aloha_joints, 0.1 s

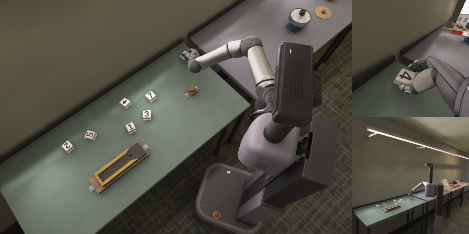R joints 95 67 47 88 32 67 0, 517 -499 53, 65 -24 -72, -35 -94 0, 33, tips 13 16 104, 20 62 105, 5 62 105, -8 36 47. Torso joints 829. Base. Camera 236 451 1311, 15 -41 -90, -94 -34 0
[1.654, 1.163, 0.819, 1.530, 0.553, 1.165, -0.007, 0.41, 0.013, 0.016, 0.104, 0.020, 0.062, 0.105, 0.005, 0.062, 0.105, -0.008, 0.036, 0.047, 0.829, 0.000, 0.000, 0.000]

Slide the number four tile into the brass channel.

[1.678, 1.176, 0.820, 1.546, 0.557, 1.178, -0.027, 0.22, 0.014, 0.033, 0.100, 0.019, 0.053, 0.104, 0.005, 0.054, 0.103, -0.008, 0.036, 0.047, 0.829, 0.000, 0.000, 0.000]
